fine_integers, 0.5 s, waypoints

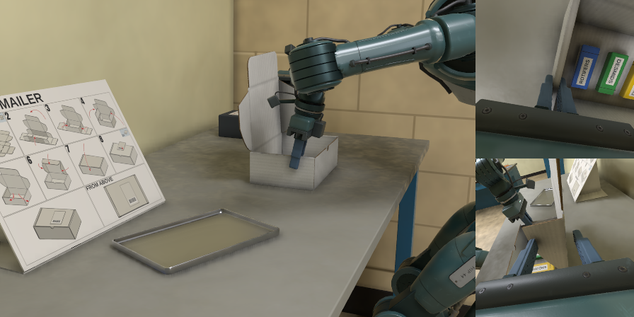R 527 -101 186, 0 94 -33, 100 0 1, 61. L 419 121 65, 21 0 -98, 1 -100 0, 9. Base. Camera -2 1455 416, 38 -89 -24, -92 -39 0
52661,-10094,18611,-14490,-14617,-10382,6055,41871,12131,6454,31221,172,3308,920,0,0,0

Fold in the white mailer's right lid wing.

52887,-9554,18701,-14452,-14636,-10364,2055,41848,12088,6449,31208,41,3294,47,-62,-16,1
